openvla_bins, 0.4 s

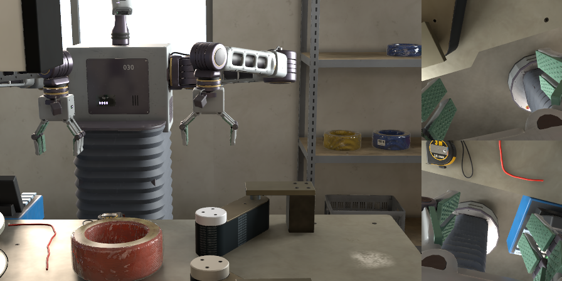R -407 25 1670, 1 97 23, -100 -1 7, 90. L -5 8 1653, 1 98 22, -100 0 2, 112. Camera 576, -1 -98 -22

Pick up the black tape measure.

184 166 116 127 134 130 205 128 128 128 128 128 128 255
